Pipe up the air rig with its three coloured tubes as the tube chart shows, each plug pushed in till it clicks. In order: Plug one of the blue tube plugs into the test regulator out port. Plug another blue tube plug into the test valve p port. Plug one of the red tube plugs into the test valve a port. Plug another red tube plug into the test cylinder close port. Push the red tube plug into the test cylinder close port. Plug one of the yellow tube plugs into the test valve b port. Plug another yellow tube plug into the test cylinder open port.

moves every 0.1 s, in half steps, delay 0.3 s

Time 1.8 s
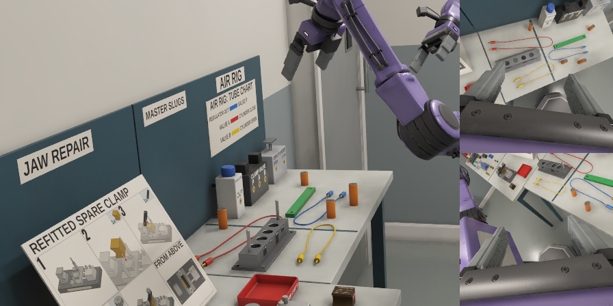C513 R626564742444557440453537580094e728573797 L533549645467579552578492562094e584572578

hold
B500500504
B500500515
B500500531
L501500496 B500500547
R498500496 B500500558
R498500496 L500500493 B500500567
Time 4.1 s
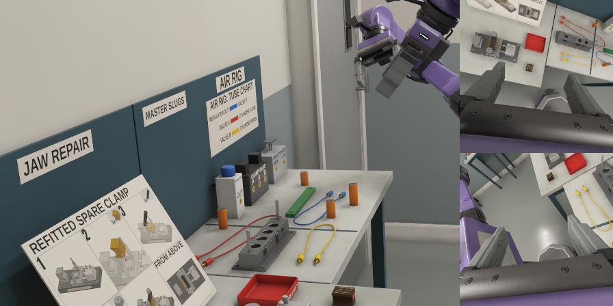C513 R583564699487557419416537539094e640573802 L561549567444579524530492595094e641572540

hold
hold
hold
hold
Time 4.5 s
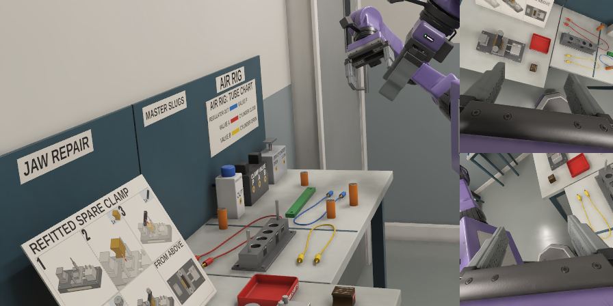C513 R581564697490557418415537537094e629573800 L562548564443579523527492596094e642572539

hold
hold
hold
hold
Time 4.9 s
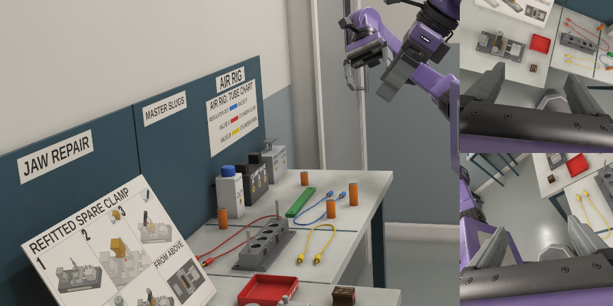C513 R579564697490557419415537537094e630573800 L560549563443579523527491596094e642572539

hold
hold
R498504506500506497460
R493512515501516496460
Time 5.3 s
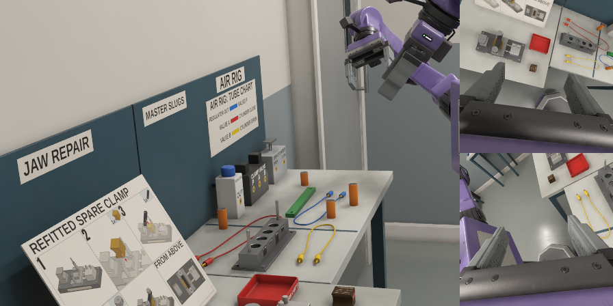C513 R580564697490557418415537537094e630573800 L561549564443579523527492596094e642572539

R484526528501532488460
R475540539502548484475
R468552551504564478500
R464562560504574475500
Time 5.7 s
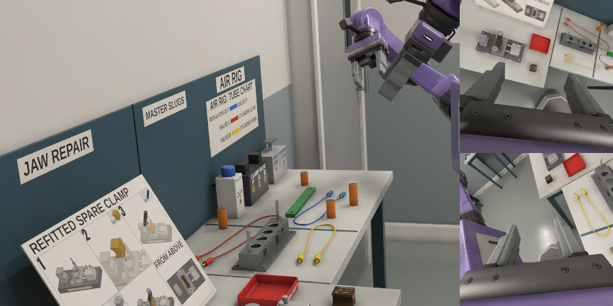C513 R579565698486557419418539542049e631574801 L561549564443579523527492596094e642572539

R463568568503580472500
R463572568503582472500
R465574569503582472500
R466574567505582474500
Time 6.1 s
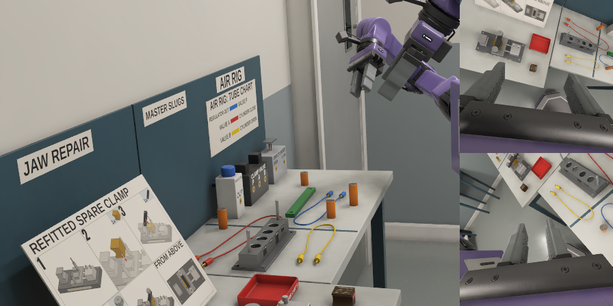C513 R573575707465562430445547569030e636581803 L561549564443579523527492596094e642572539

R468576569506582472500
R471578568506582472500
R473580568505582471500
R476580567505582471500
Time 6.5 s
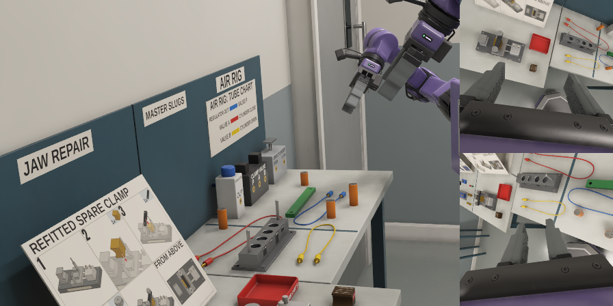C513 R567587719447570453492551586030e640588804 L561549564443579523527492596094e642572539

R477582566505582471500
R480582565506582472500
R483584562506582472500
R484586561505582471500
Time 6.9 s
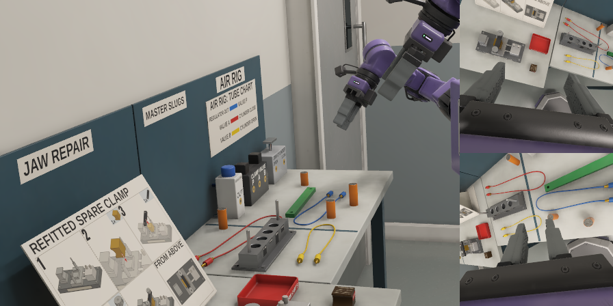C513 R563601731444581482542546578030e639588804 L561549564443579523527492596094e642572539

R485586559505582471500
R488588559505582471500
R490588556506582472500
R493588552506582472500
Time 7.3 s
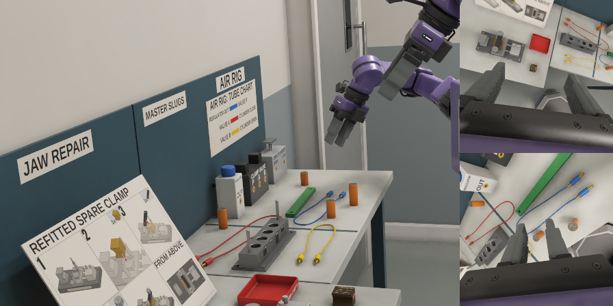C513 R559616742457590509581534548030e633583803 L561549564443579523527492596094e642572539

R492588550505580471500
R492588547503580472500
R493582542504574475500
R496572535504564478500
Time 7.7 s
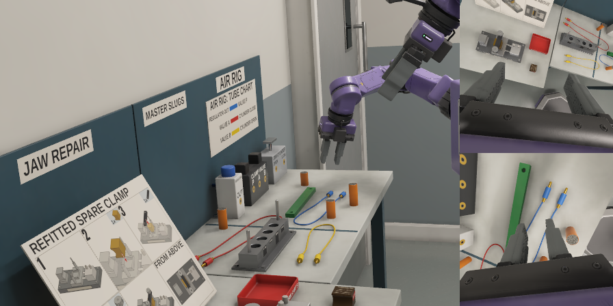C513 R557632752483595527598517502030e624578800 L561549564443579523527492596094e642572539

R496554525502548484500
R498536516502532491500
R498518509501518496500
hold
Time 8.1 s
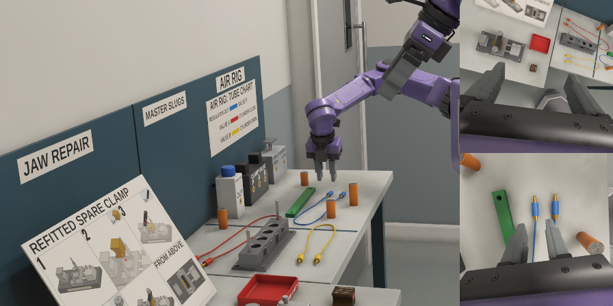C513 R556646759511594531592503460030e614577796 L561549564443579523527492596094e642572539

hold
hold
R502510507500496500500
R506520515
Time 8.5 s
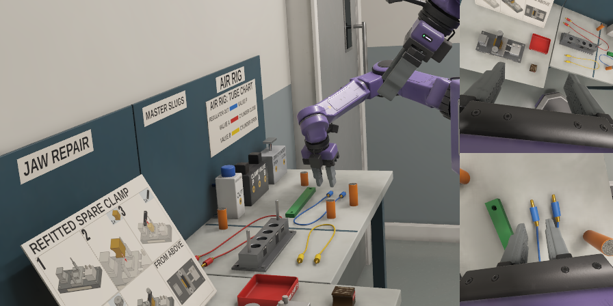C513 R556649760517594530587500450030e611578794 L561549564443579523527492596094e642572539

R510536520500494500500
R511542521
R509542517500496500500
R506534512
R502524504
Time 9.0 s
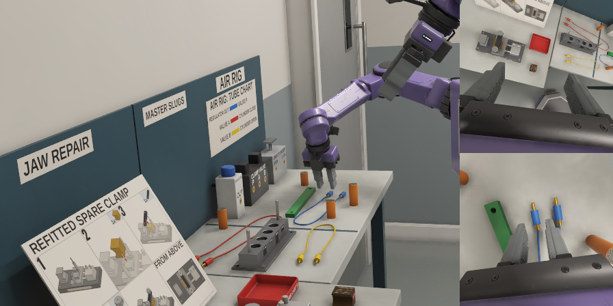C513 R557652762517594530588500452030e612580795 L561549564443579523527492596094e642572539

R502516501
Re503508502
hold
hold
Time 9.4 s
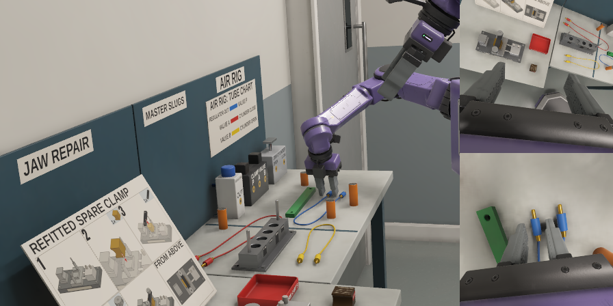C513 R558658765516594531589500453030e613582796 L561549564443579523527492596094e642572539

hold
hold
R500504500500500500470
hold
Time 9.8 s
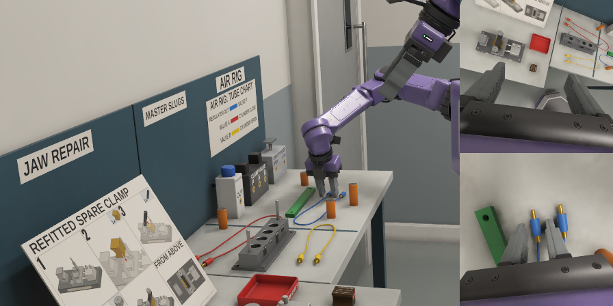C513 R558659765516594531589500454030e613583796 L561549564443579523527492596094e641573539

R499504502
hold
R498502503
R498492503
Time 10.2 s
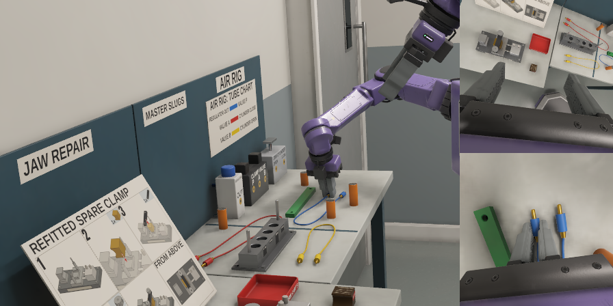C513 R558659764516594531589500454012e613583796 L561549563443579523527492596094e641573539

R497478500500498500500
R491450496500490500500
R480430487500480500500
R453434472500456500500
R430452457500436500500
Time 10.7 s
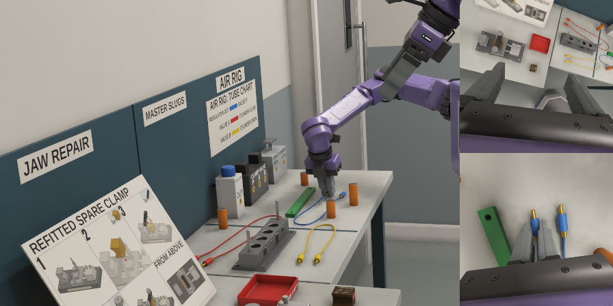C513 R558657765516594531589500454012e614583796 L561549564443579523527492596094e642573539

R413470446500422500500
R407476444500416500500
R407482441499414502500
R409486441499414502500
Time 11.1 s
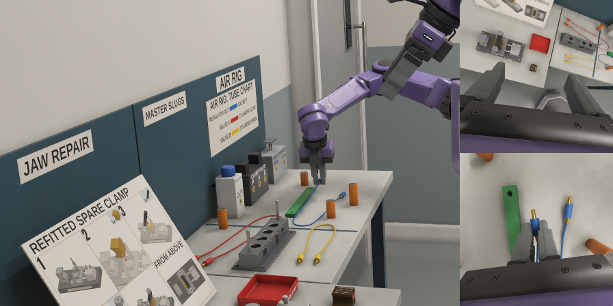C513 R549647759507594534598500481012e610577793 L561549564443579523527492596094e642573539

R409492441499414502500
R408498440499416502500
R406504438499416502500
R409508438499416502500
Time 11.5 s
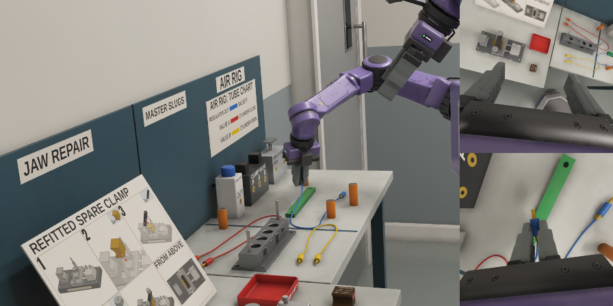C513 R533643749490594533595499531012e601573786 L561549564443579523527492596094e641573539

R413512439499416502500
R418512442498422503500
R435510453498438503500
R454508468499456502500
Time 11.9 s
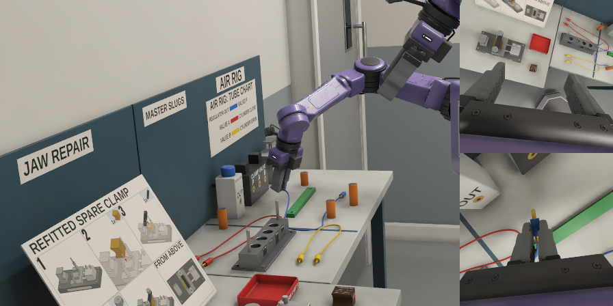C513 R517644739476594524568499574012e594573779 L561549564443579523527492596094e642573539

R476504482499474502500
hold
R498500499
hold
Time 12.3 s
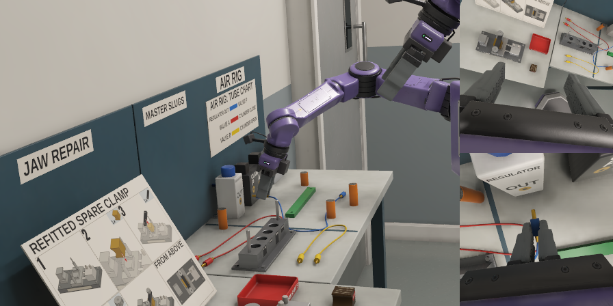C513 R506646731469594513538500593012e589576774 L561549564443579523527492596094e642573539

hold
R492508504
R484514508
R474520511502502501500
R467520513
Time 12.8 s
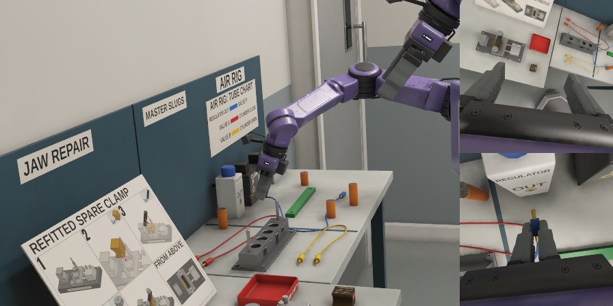C513 R506646730468594512535500594012e589576773 L561549564443579523527492596094e642573539

R467514513
R473506512
R474500511
R477498510
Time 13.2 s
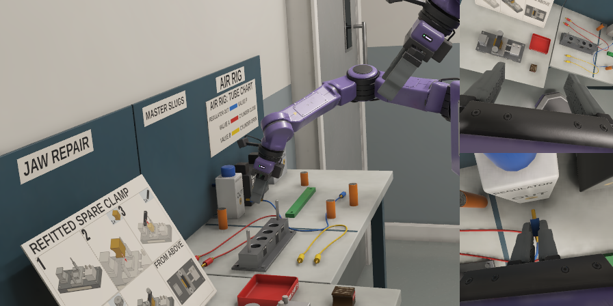C513 R502649732468594512535500594012e587578771 L561549564443579523527492596094e642573539

R477500513
R473500515502500504500
R467500517
R465500519
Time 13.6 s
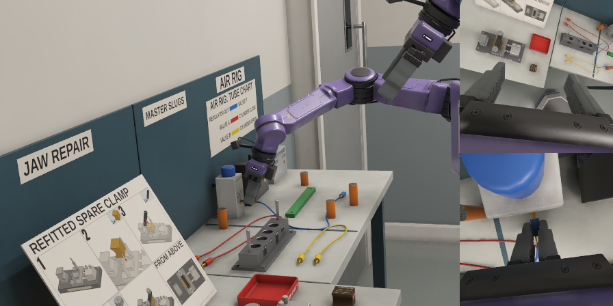C513 R498649734468594512535500594012e585579769 L561549563443579523527492596094e642573539

R461500521
R459500521503500510500
hold
R469500517
